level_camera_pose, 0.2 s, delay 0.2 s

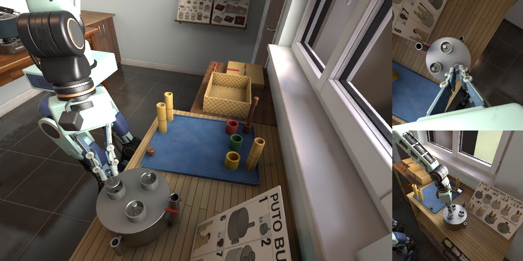R -187 372 277, 11 98 -18, -84 0 -55, 12. Base. Camera 586, 4 66 75, 100 -6 0
R453593319511598482416500445012 B500500500

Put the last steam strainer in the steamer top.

R454594319511598482416500445000
